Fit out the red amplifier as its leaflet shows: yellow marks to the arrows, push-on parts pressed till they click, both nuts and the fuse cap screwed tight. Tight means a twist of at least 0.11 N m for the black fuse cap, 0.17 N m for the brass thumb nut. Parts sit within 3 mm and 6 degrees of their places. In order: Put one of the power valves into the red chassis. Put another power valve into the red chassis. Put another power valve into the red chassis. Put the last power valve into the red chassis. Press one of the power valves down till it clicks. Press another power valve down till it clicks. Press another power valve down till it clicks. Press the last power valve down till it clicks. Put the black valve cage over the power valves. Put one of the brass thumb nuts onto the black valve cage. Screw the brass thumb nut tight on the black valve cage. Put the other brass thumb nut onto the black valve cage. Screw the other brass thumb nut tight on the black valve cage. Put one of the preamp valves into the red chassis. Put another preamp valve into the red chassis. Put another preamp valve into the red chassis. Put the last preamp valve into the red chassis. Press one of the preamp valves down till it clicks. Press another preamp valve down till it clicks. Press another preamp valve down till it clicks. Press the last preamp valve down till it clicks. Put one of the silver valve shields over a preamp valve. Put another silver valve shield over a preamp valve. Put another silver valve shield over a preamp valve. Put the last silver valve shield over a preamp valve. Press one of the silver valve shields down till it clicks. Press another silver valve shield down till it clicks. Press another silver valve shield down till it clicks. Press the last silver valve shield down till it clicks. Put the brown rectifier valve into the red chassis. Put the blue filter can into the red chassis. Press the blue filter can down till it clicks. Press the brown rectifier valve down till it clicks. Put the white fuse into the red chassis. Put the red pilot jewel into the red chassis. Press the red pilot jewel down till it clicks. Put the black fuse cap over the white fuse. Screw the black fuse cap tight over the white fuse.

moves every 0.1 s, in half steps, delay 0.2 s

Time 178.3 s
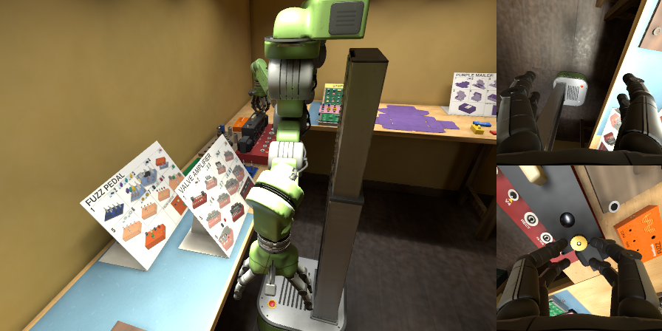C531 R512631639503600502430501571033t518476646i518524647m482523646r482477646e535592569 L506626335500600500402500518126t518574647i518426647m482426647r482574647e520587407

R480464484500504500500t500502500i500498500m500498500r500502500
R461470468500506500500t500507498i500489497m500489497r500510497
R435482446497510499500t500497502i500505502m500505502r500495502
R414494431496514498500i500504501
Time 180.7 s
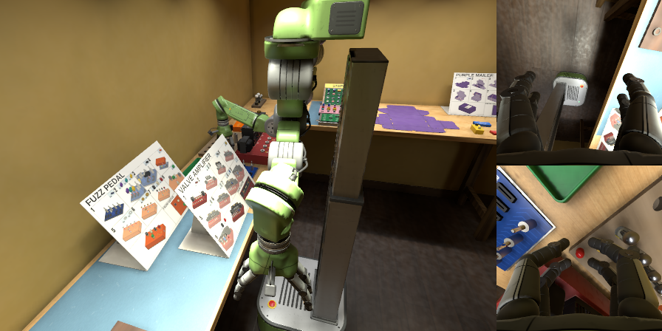C531 R460662570501600500444501583027t518478647i518521646m482521647r482479646e527614535 L505627335500600500402500518126t518574647i518426647m482426647r482574647e520587407

Re508474497
Re508474497
Re508474497
Re508474497
Re508474497
Re508474497
Re508474497
R503500501
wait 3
R501512502501506502500t500503499i500497499m500497499r500503499
R499524503501510502500t500510497i500487496m500487496r500513496
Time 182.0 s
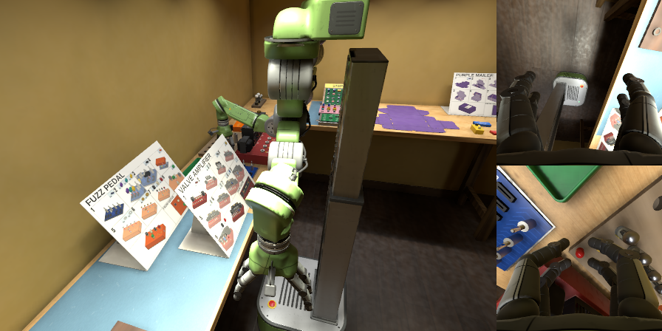C531 R460662570501600500444501583027t518478647i518521646m482521647r482479646e527614535 L505627335500600500402500518126t518574647i518426647m482426647r482574647e520587407

R501530502t500504499i500496499m500495499r500504499
R501526502t500510496i500486495m500486495r500514495
R503516501501502502500t500496501i500506502m500506502r500494502
Rt500495502r500494503
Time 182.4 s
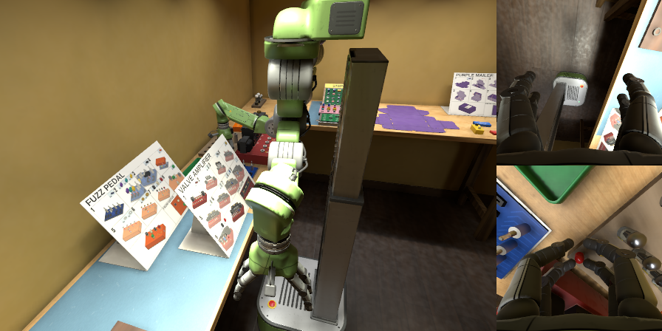C531 R459666570500600500448500586013t518485645i518514644m482514644r482486644e527615535 L505627335500600500402500518126t518574647i518426647m482426647r482574647e520587407

Rm500508503r500492503
Rr500496502
Rt500502500i500499501m500499501r500502500
Rt500505500i500496501m500495500r500505500
